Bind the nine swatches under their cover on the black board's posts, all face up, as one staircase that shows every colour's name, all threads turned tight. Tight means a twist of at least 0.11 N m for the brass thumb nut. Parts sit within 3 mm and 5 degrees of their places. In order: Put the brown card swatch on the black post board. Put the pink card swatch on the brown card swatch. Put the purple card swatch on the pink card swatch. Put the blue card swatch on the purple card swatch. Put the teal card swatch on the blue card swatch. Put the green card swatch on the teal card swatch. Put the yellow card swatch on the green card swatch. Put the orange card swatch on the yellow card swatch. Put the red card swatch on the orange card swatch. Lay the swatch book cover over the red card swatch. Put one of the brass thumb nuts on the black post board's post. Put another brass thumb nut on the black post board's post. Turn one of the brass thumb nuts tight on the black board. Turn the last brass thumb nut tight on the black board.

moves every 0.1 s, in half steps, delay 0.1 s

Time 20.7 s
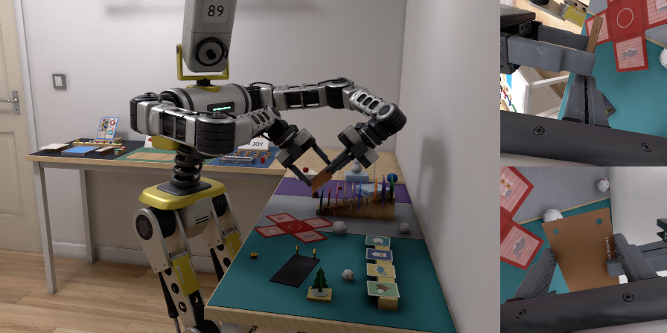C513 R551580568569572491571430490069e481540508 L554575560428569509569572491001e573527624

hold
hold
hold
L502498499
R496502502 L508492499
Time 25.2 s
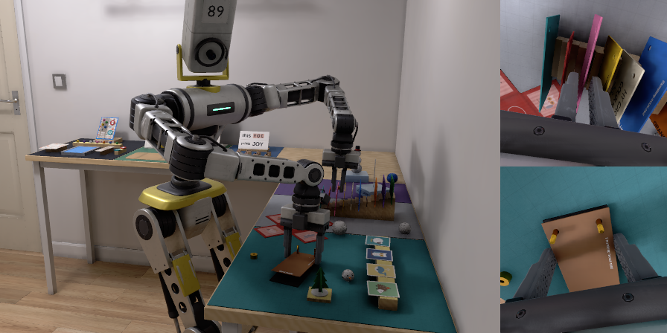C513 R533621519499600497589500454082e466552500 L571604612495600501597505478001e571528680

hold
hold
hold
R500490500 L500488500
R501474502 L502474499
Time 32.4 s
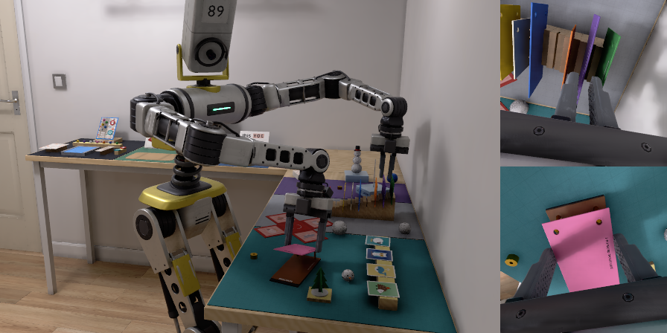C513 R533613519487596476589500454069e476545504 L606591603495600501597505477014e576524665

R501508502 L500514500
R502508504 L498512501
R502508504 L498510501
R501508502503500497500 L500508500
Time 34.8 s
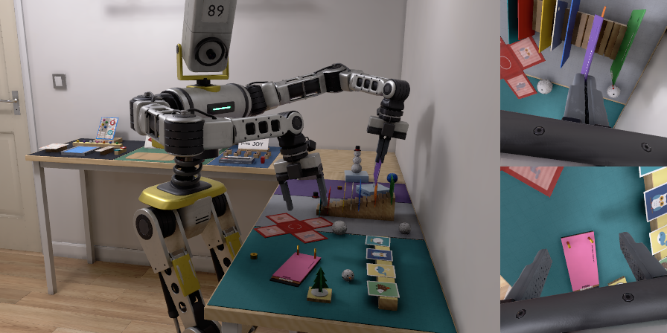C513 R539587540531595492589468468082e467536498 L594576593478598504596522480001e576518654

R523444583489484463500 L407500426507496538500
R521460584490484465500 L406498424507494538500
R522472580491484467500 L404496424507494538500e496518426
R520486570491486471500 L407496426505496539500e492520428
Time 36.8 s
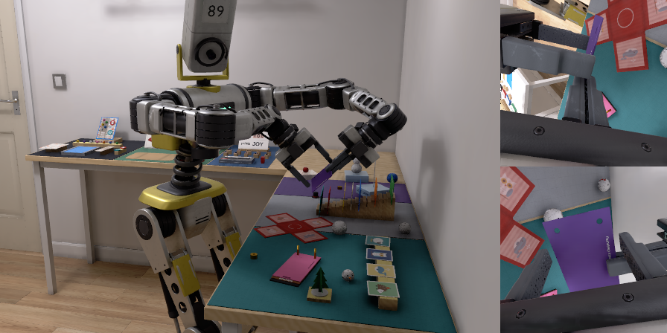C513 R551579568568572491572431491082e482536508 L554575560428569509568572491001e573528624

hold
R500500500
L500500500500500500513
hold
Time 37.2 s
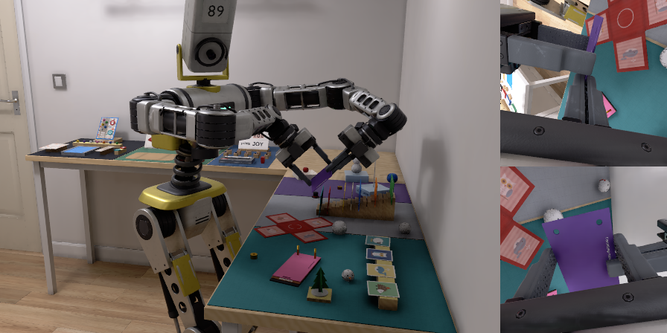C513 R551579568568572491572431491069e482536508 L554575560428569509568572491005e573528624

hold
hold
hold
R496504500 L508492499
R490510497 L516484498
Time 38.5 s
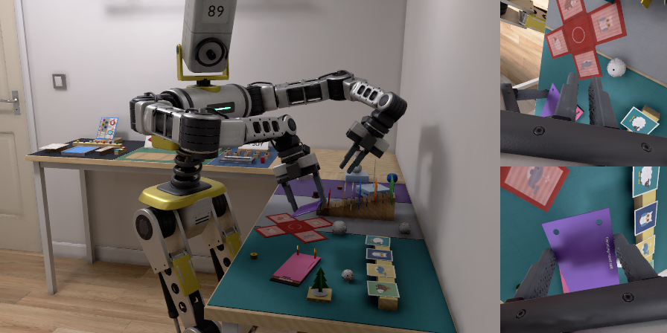C513 R539598539525594478590469471069e473538501 L571579579453588507587548485014e576521643

R470562406498522542500 L556540585494506459500e499492593
R472554410498522542500 L560542590493506457500e492496598
R477538427497518534500 L559540591493506457500
R482522451499512524500 L553536582493506462500
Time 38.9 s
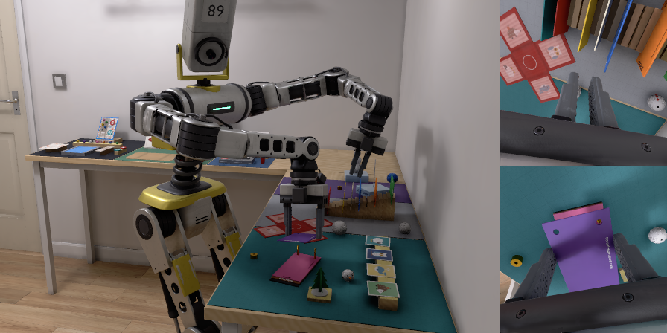C513 R533609520493597476590495457069e473541502 L583588597482598503596518479014e575521664

R491508473499506513500 L538524556496504474500
R498502490 L521512530498502484500
L510504513
hold
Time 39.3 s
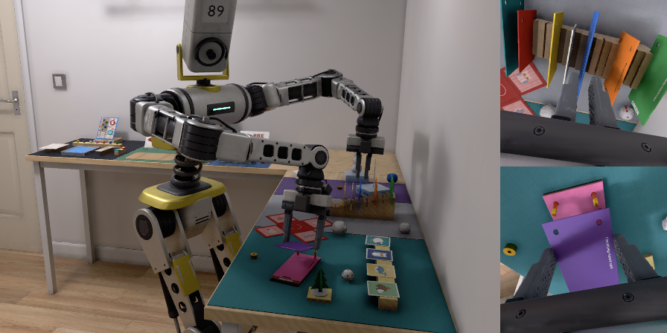C513 R531610517487596476589501454069e474542503 L589591606496600501597504477014e573523674

hold
hold
R504502505499502498500 L500502500
R506504510 L500504500
R508506514 L500504500
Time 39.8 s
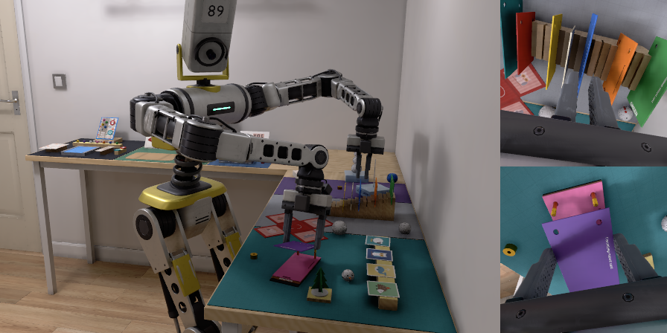C513 R532610517487596476589500454069e474542503 L589591606496600501597504477014e573523674

R505508511 L498506501
R503508507 L498508501500498500500
R502508504 L498510501
R501508502 L500510500
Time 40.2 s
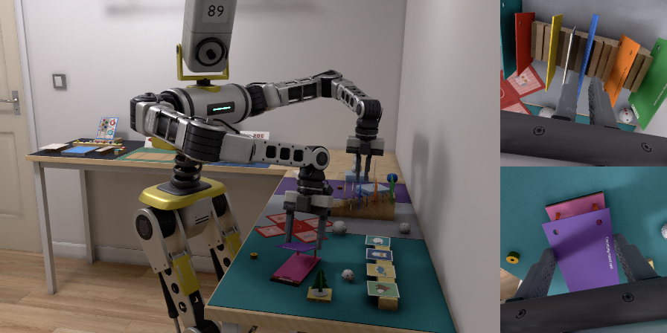C513 R533612520487596475588500453069e476543504 L589593606496600501597504477014e573523674

R500508500 L500512500
R500506500 L500516500
R499506498 L498518501
R500506500 L498516501
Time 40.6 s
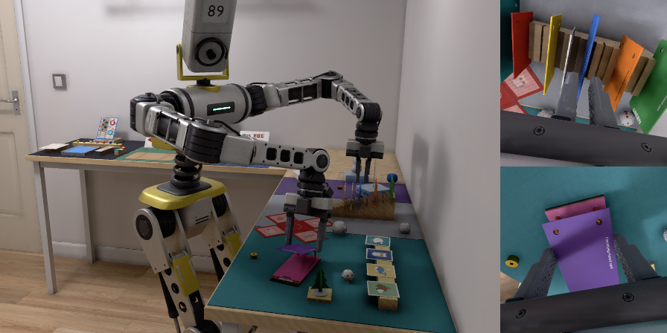C513 R533613520487596475588500453069e476544504 L589596606496600501597504478014e573525673

R500508500 L500512500
R501508502 L500512500
R502506504 L500510500
R502508504504500498500 L500508500
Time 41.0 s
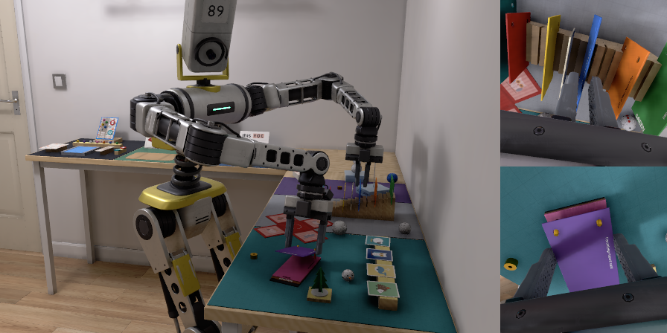C513 R533615520487596475589500453069e476545505 L588599606496600501597504478014e574525673

R500510500509500496500 L500506500
R499516498518500491500 L500504500
R499522498524500486500 L499502498
R498522496528500484500
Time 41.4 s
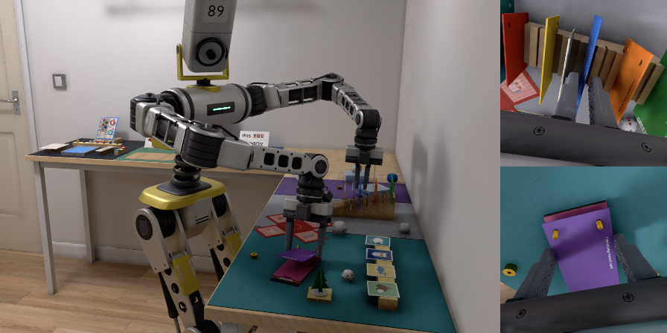C513 R533617520491598482589500453069e474546503 L588600606496600501597504478014e574526673

R498518496527500487513 L500500500500500500486
R501510497516500491500
hold
hold
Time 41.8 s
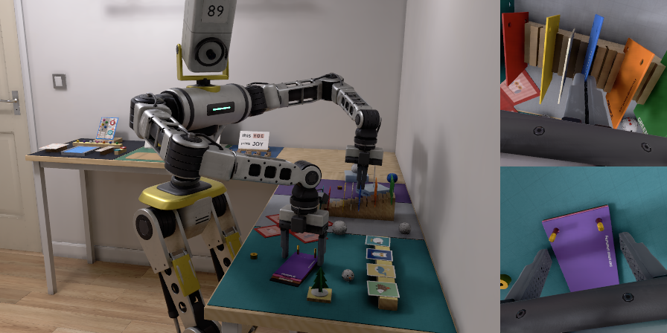C513 R533621519500600499588500453082e466550499 L588600606496600501597504478001e574526673

R500498500500500500500 L500498500
R500488500 L500490500
R500474500 L502474499
R500450504 L502452499e495478504
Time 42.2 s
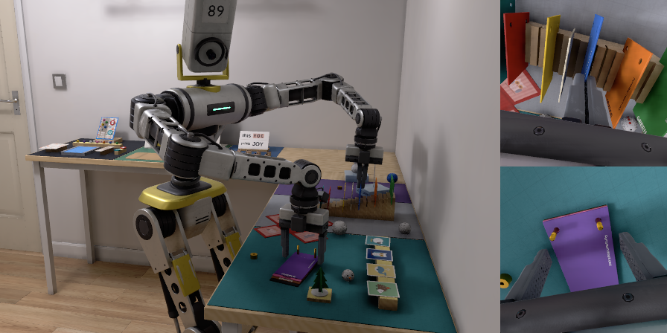C513 R533619519500600499588499453082e466550499 L588599606496600501597504478001e574526673

R500428511498498496500 L502436499
R505412528497494488500 L498430494502500504500
R510408546494490481500 L493438488502500506500
R513412564491488473500 L479456470503498514500
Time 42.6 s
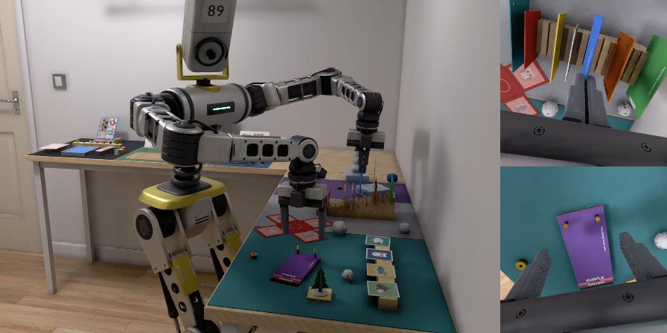C513 R534603524506600498590493456082e464543497 L588585605494600501597506478001e573521674

R513416575492486469500 L463476450505496524500
R515420578491484467500 L445486429507496532500e515488420
R515420580490484465500 L434490417507496538500e514494408
R516426582490484465500 L429490410507496543500e511506400
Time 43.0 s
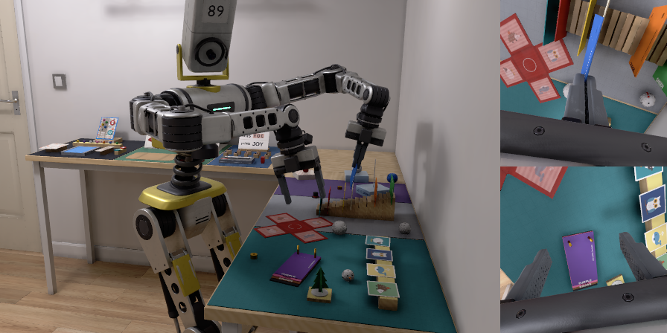C513 R537583542533594492589466469082e466534498 L577579591472596506594529481001e576518657

R516434582491484467500 L427490407505494545500e506516398
R518452581491484467500 L427490407508494546500e499524397
R520470580491484467500 L428488408507494545500e493530399
R524492574490484470500 L436488416505494539500e489534409
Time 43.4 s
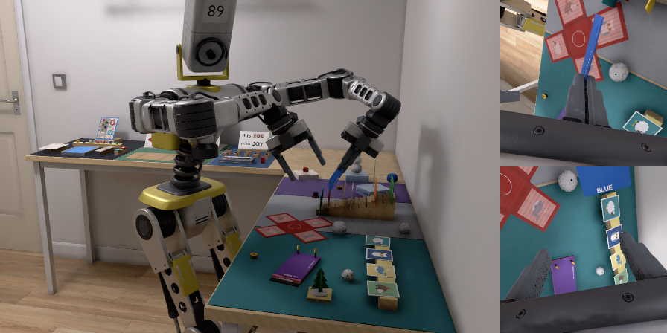C513 R541572559556582491580443482082e473529502 L562577571442581509580559487001e576523635

R528508564491488473500 L448490431505496533500e485534426
R524516542494492481500 L467494455502498521500e489522451
R516516519498496490500 L485496478502498510500
R509510505
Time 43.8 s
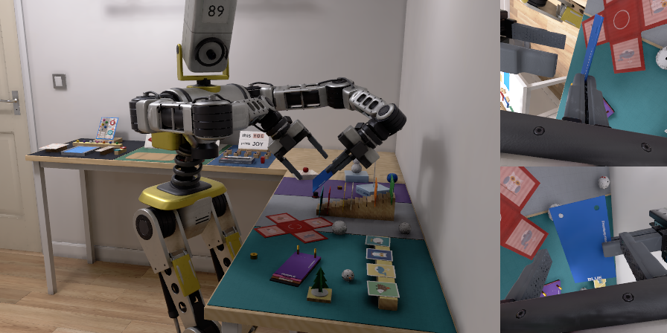C513 R546575569568573491572431490082e481532507 L554575560429569510569572491001e573527623

hold
R500500500500498500500
R500500500
L500500500
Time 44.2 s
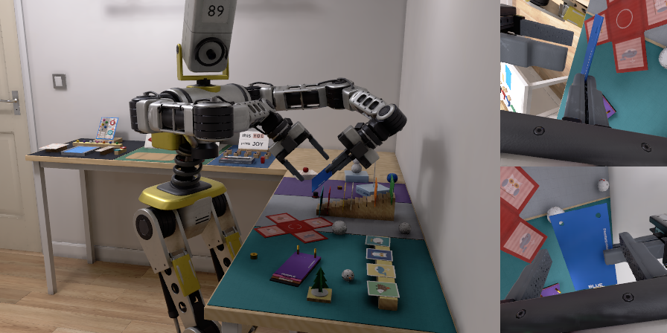C513 R547575569569572491572431491082e481532507 L554575560429569510569572491001e573528623

R502502499
R508508499500502500500
R516516498
R521520498
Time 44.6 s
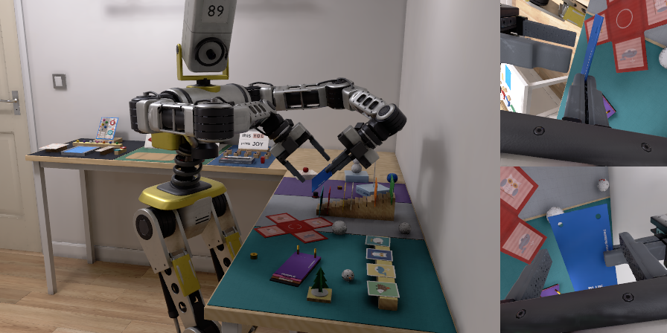C513 R548576569568572491572431490082e481533508 L554575560429569510569572491001e573527623

R520520496
R514514497
R506506500502500499479
hold
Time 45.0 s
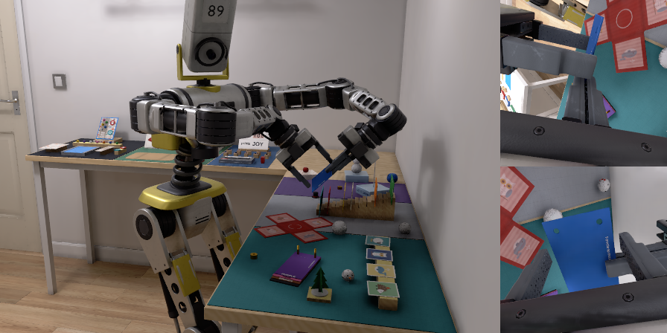C513 R551580568569572491572431490072e482535508 L554575560429569510569572491001e573527624

hold
hold
L500500500498500501513
hold
R500500500500502500490
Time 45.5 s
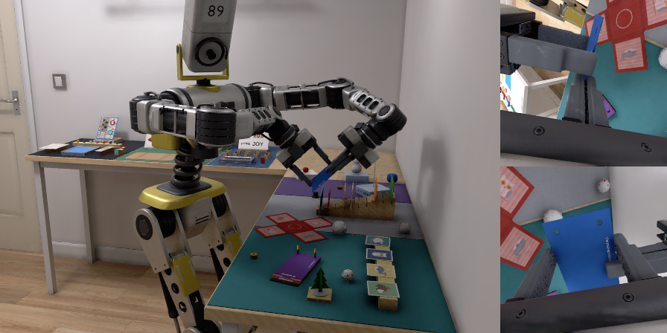C513 R551580568569572491572431490069e482535508 L554575560429569510569572491014e573528624

hold
hold
R496504500 L508492499
R488510498 L516484498
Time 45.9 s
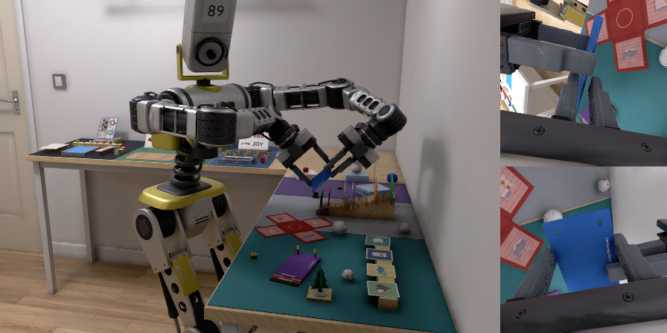C513 R551580568569572491571431489069e482535508 L554575560428569510569572491014e573527624

R479520485499502507500 L522480500501500497500
R473530466498508516500 L525482507500500496500
R469540435499516530500 L517502530497502486500
R469546409500522541500 L507524555495504478500
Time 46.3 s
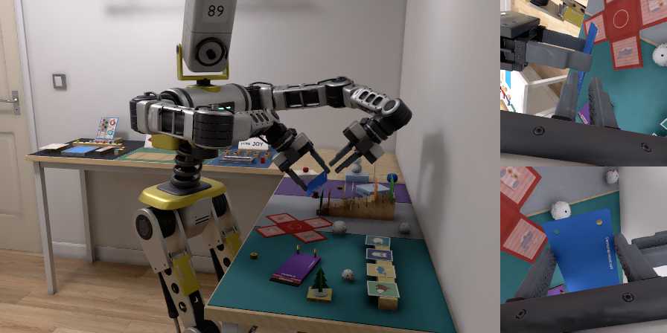C513 R547584565564576489575435488069e480536507 L558572561429570510570571491014e573526623

R469550398497524546500 L502540575494504470500e519478589
R467554399497524546500 L502548584495504465500e513476596
R468560401497524545500 L501548586494504464500e507480601
R470564404498524544500 L499548589494504464500e501486597
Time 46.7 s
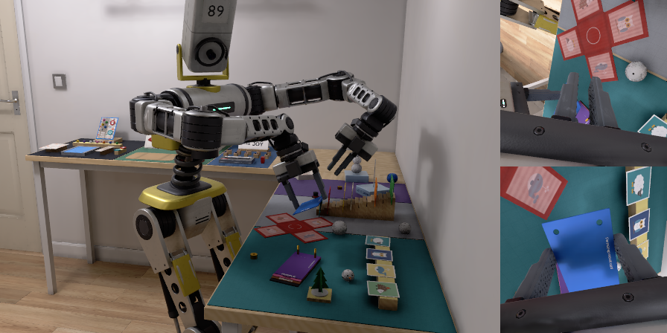C513 R541595544534592480589461474069e474536502 L559579575446584508583555486014e576522641

R470560406498522544500 L501550592493506462500
R471552413498520542500 L501554599494506459500
R477538427498518533500 L500554601494506459500
R483522448498514522500 L501550597495506461500
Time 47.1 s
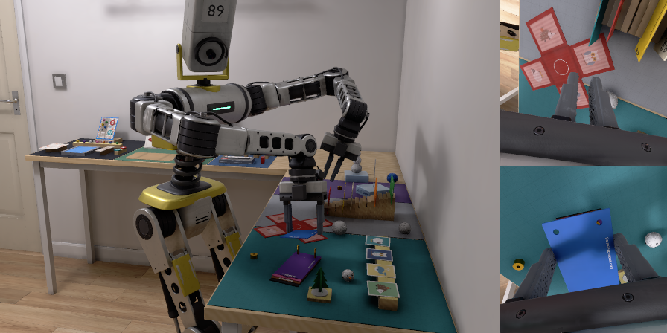C513 R534607524499597476591491459069e473540502 L560590595472596505594528481014e575521663

R491510473498506512500 L499536572494506470500
L498522544496504480500
L500512522
hold
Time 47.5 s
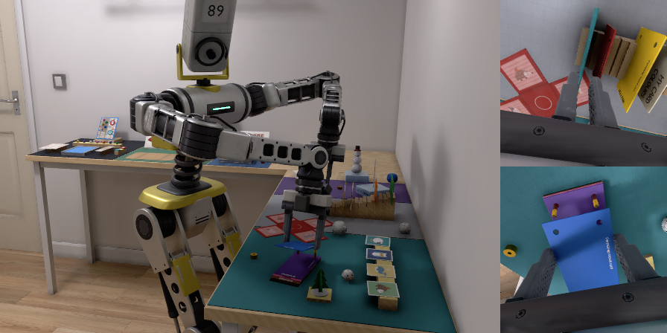C513 R532610517487596476589500454069e474541503 L559598611495600500597505477014e571525679

L500500500
hold
hold
R503502503
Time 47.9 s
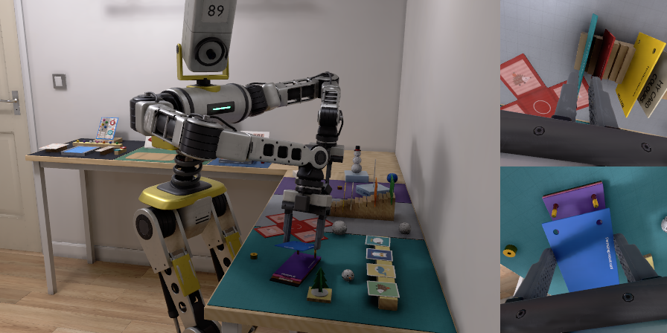C513 R532610517488596476589500454069e474541503 L559599612496600501597505477014e571525680

R506504509498502501500 L500502500
R505506513 L500504500
R505508511 L500506500502498499500
R504508505 L497508499
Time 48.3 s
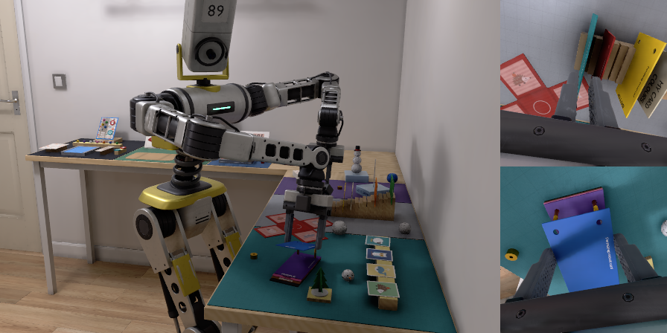C513 R533611519487596475588500453069e476542504 L560599612496600501597505477014e571525679

R503508503 L497510499500498500500
R501506502 L500512500
R499506503 L500512500e501512502
R500506500 L500514500
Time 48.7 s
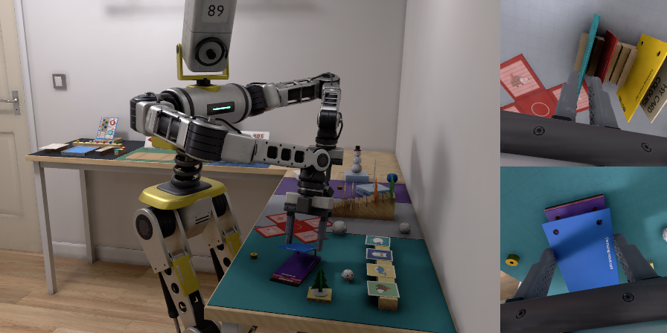C513 R533613520487596475588500453069e477543505 L559602611496600502598505478014e572526679

R499506498 L498516501
R500506500 L500516500
R500508500 L498514501
R501508502 L500512500
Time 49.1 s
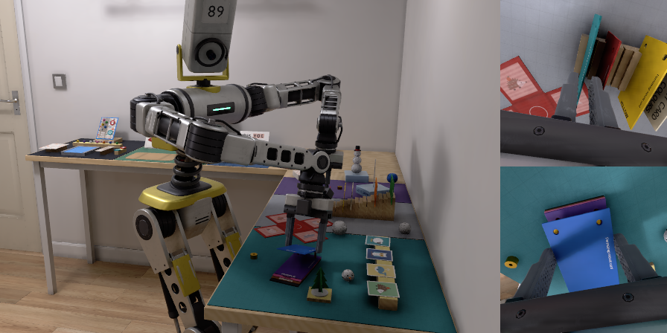C513 R533614520487596475588500453069e477544505 L559605611496600501598505478014e572528678

R502508504502500499500 L500510500
R502508504504500498500 L500508500
R500510500509500494500 L500506500
R499514498518500491500 L500504500
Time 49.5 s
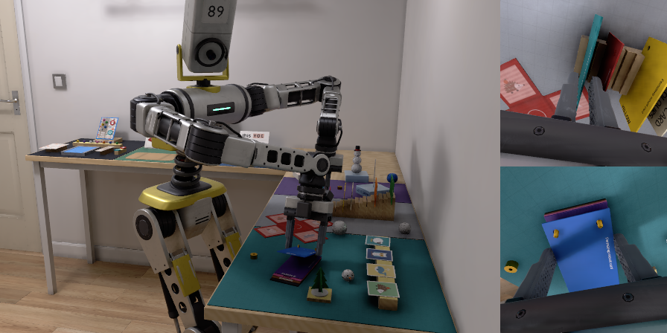C513 R533616520487596476588500453069e477544505 L559607612496600501598505478014e572528678

R499518498525500488500
R499520498529500486500
R499516498526500485513 L500500500500500500486
R499510498516500491500
